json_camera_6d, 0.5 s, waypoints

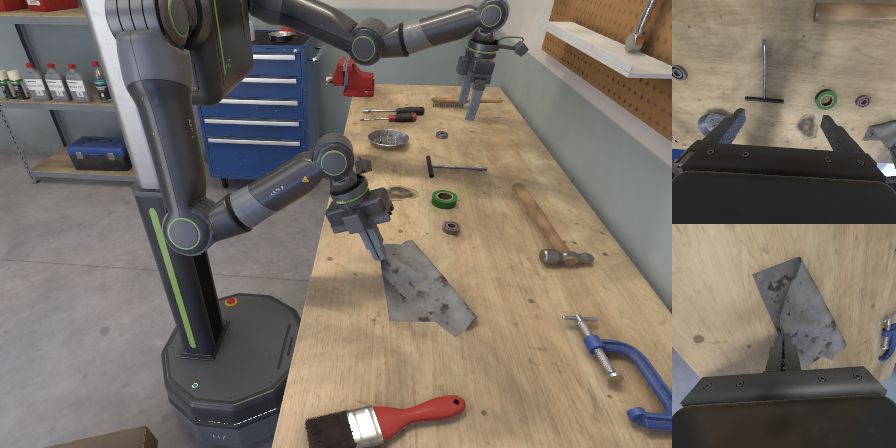R 82 54 783, 41 81 42, 87 -21 -45, 2. L 324 -291 1020, -9 81 58, -10 57 -82, 110. Camera 543, 0 -82 -57
{"right": {"position": [0.082, 0.054, 0.783], "rotation": [0.273, -0.548, 0.791, 0.871, -0.209, -0.446], "gripper": 0.002}, "left": {"position": [0.324, -0.291, 1.020], "rotation": [0.991, 0.131, -0.036, -0.104, 0.569, -0.816], "gripper": 0.110}}

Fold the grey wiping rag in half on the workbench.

{"right": {"position": [0.088, 0.030, 0.838], "rotation": [0.553, -0.474, 0.686, 0.800, 0.072, -0.595], "gripper": 0.000}, "left": {"position": [0.325, -0.291, 1.021], "rotation": [0.991, 0.131, -0.036, -0.105, 0.568, -0.816], "gripper": 0.110}}
